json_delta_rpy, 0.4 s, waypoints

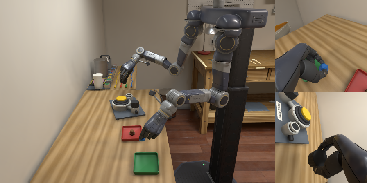R 540 -360 136, 45 -4 -89, 53 82 23, 43, tips 15 17 124, 23 75 125, 6 74 125, -10 43 56, -22 42 51. L 508 340 90, 41 -29 -87, -58 -81 0, 6, tips 15 -30 124, 17 -60 125, 7 -44 64, -10 -41 57, -22 -41 51. Base. Camera 629 1219 692, -11 -92 -39, -99 13 -3

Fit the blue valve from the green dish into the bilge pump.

{"right": {"position": {"x": 0.2, "y": 0.2, "z": 0.1}, "grip": 0.29, "thumb": {"thumb_x": 1.9, "thumb_y": 29.1, "thumb_z": -7.0}, "index": {"index_x": -1.8, "index_y": -15.2, "index_z": -2.9}, "middle": {"middle_x": -0.2, "middle_y": -14.1, "middle_z": -4.0}, "ring": {"ring_x": -0.1, "ring_y": 0.3, "ring_z": -0.2}, "little": {"little_x": 0.3, "little_y": 0.0, "little_z": 0.0}}, "left": {"position": {"x": 3.0, "y": -98.5, "z": 10.5}, "rotation": {"roll": -0.2, "pitch": -0.1, "yaw": -7.4}, "grip": 0.00, "thumb": {"thumb_x": 1.7, "thumb_y": -15.9, "thumb_z": -5.5}, "index": {"index_x": 1.6, "index_y": 15.5, "index_z": -6.3}, "middle": {"middle_x": 0.0, "middle_y": -1.0, "middle_z": -0.7}, "ring": {"ring_x": -1.0, "ring_y": -1.0, "ring_z": -0.9}, "little": {"little_x": 0.0, "little_y": -1.0, "little_z": -0.9}}, "base": {"forward": -0.1, "left": 0.0, "turn_left": 0.0}}
